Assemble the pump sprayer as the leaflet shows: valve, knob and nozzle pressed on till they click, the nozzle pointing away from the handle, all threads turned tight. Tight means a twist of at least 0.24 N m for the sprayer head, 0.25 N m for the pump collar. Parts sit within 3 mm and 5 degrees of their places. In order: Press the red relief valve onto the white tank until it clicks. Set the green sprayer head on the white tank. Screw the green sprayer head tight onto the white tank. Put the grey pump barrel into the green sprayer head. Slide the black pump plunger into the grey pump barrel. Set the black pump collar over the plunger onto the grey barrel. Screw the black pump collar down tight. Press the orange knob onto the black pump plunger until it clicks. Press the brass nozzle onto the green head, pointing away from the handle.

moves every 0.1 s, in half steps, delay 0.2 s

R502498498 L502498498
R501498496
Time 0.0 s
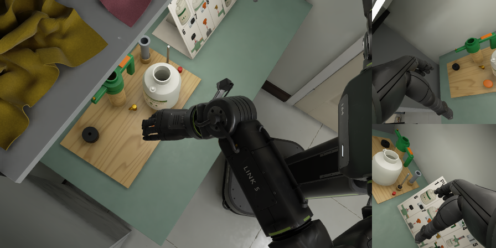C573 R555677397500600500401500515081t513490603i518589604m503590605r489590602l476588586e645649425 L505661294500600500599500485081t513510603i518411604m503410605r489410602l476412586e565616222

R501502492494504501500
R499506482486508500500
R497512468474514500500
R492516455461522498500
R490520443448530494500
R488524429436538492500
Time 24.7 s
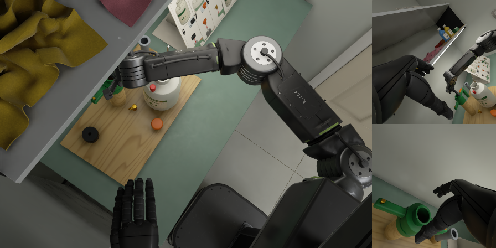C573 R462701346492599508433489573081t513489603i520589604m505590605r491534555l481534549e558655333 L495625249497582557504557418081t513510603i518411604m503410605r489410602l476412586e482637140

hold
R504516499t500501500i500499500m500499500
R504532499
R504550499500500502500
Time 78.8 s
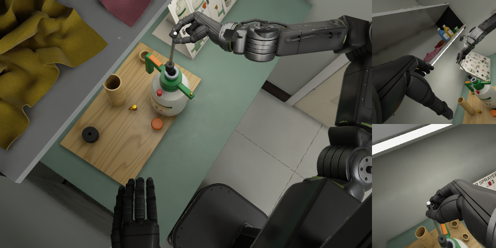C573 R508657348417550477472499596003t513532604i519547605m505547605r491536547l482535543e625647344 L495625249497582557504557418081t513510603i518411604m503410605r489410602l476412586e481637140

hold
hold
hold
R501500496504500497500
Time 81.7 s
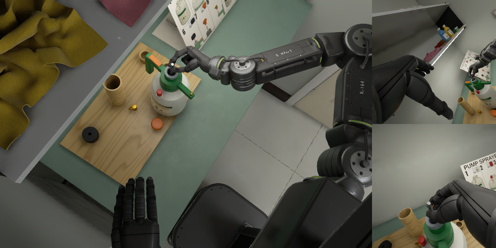C573 R508693346420556479471494596003t512532604i519547605m505547605r491536547l482535543e623657345 L495625249497582557504557418081t513510603i518411604m503410605r489410602l476412586e481637140

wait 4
R502500500
hold
hold
R502500500t500508497i500496498m500496498
Rt499500500i500499500m500499500
Rt500499500i500501500m500501500
Rt500499500i499502500m500502500
Rt500499500i499502500m500502500
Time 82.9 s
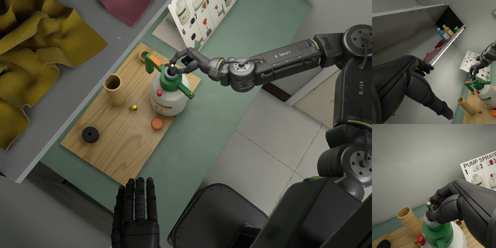C573 R508694347420556480472494596005t512530605i520548606m505548606r491536547l482535543e623657345 L495625249497582557504557418081t513510603i518411604m503410605r489410602l476412586e481637140

Rt500498500i500503500m500503500
Rt500492500i500508500m500508500r500500501l500500501
Rt500487500i501513500m500513500r500498505l500498505
Rt500483500i501516500m500516500r500499504l500499503
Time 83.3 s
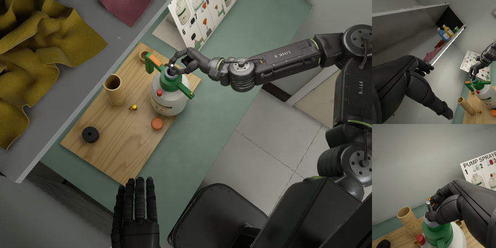C573 R508694347420556480472494596010t512528605i519551606m505551605r491536547l482535543e623657345 L495625249497582557504557418081t513510603i518411604m503410605r489410602l476412586e481637140

Rt500482500i501518500m500517500
Rt500481500i500518500m500518500r500500502l501499502
Rl501499503
Ri500507499
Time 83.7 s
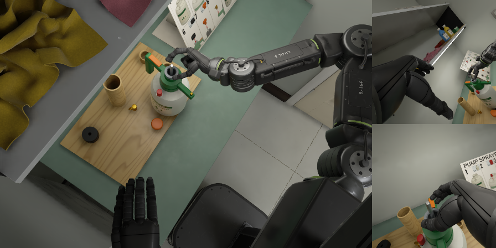C573 R508694347420556480472494596049t512509605i520571606m505571606r491535551l481534546e623657345 L495625249497582557504557418081t513510603i518411604m503410605r489410602l476412586e481637140

Rr500500502
Rl500500501
R502496500
R508492501r500500501
R521484505
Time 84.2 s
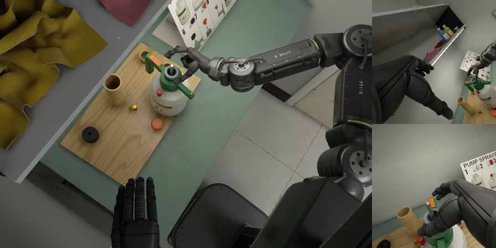C573 R508694347420556480472494596070t512498605i520581605m505580606r491534555l482532550e623657345 L495625249497582557504557418081t513510603i518411604m503410605r489410602l476412586e481637140

R534476507
R538466508502498500500
R521454505503496495500
R488440500508490488500
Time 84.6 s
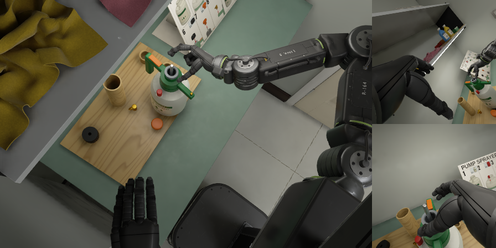C573 R512691348420556480472494596070t512498605i520581605m505580606r491534555l482532550e628657344 L495625249497582557504557418081t513510603i518411604m503410605r489410602l476412586e481637140

R443440489511486482500e438458516
R401452478514482475500e387448525
R372478464516482473500
R358506453516482473500
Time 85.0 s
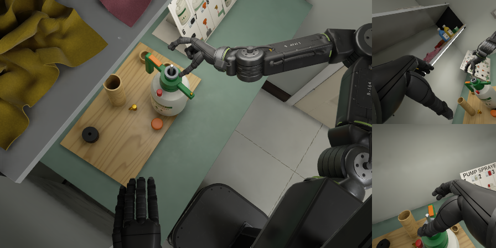C573 R509683347424562478466492594070t512498605i520581605m505580606r491534555l482532550e626654344 L495625249497582557504557418081t513510603i518411604m503410605r489410602l476412586e481637140

R355534445514484475500
R358558439512486476500e321488487
R364574438512488476500e327500474
R369588435511490478500e333510461
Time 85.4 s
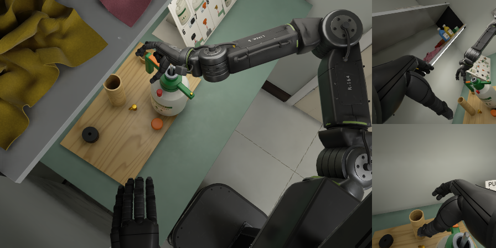C573 R485686340438575476455491589070t512498605i520581605m505580606r491534555l482532550e596647347 L495625249497582557504557418081t513510603i518411604m503410605r489410602l476412586e481637140

R378596435511490478500
R386606434509492478500
R393614433508492476500
R402620433508492476500e362556415
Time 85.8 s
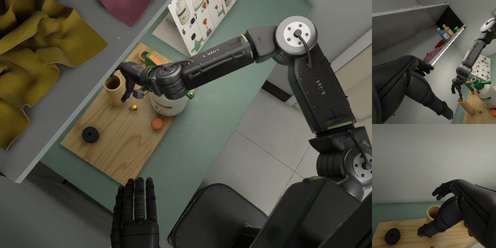C573 R465701330450584477449493586070t512498605i520581605m505580606r491534555l482532550e570649340 L495625249497582557504557418081t513510603i518411604m503410605r489410602l476412586e481637140

R408628432508492476500e372568404
R416632435509492478500e385574393
R427634439507492481500e398586387
R440630447505492483500
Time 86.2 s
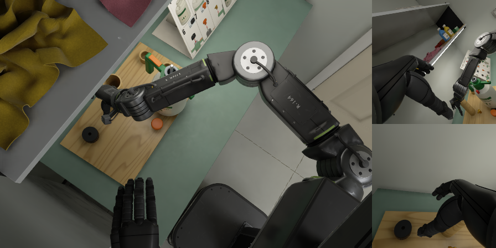C573 R451718321461590478445496583070t512498605i520581605m505580606r491534555l482532550e554655331 L495626249497582557504557418081t513510603i518411604m503410605r489410602l476412586e481637140

R459616458504494487500
R477594473503498491500
R492566487e483564444
hold
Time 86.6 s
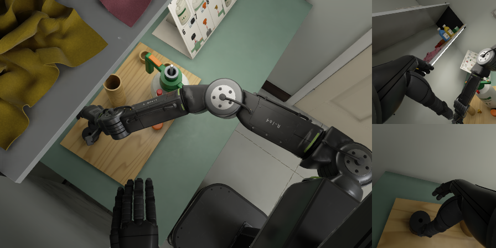C573 R442737313472594479441500580070t512498605i520581605m505580606r491534555l482532550e540668314 L495626249497582557504557418081t513510603i518411604m503410605r489410602l476412586e481637140

R504520499
hold
R504502499
hold
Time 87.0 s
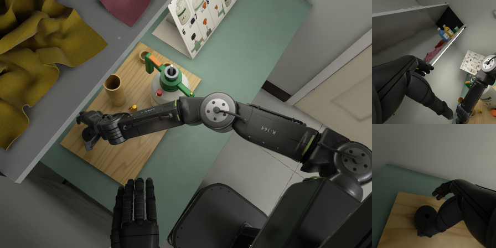C573 R441744312473594480441500581070t512498605i520581605m505580606r491534555l482532550e538676307 L495625249497582557504557418081t513510603i518411604m503410605r489410602l476412586e481637140

hold
R506516499t500501500i500498501
R508534499t500507501i500495501m500497500r500500499e501534482
R508550499t500501500i500498500m500499500r500499500e501548469
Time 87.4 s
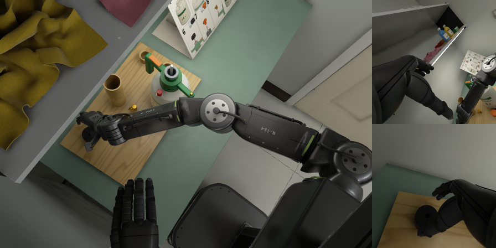C573 R441745312472594480441500581069t512499605i520581605m505580606r491534555l482532550e538676307 L495625249497582557504557418081t513510603i518411604m503410605r489410602l476412586e481637140

R508552499t500507501i500496500m500496500r500500499l501501499e502552465
R506538499t500498499i500501499m500500499r500500501l501500500
R506522501t500503500i500498500m500497500
Rt500496499i500502500m500501500l500500501
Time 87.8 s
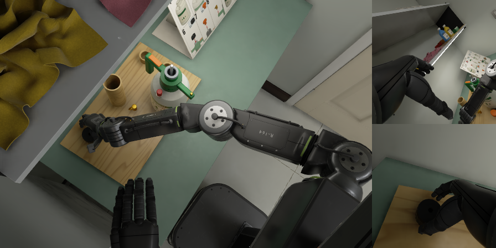C573 R441752312473594480441500581061t512504605i520576605m505577605r491534555l482533549e538683303 L495626249497582557504557418081t513510603i518411604m503410605r489410602l476412586e481637140

hold
hold
Rt500499500
hold
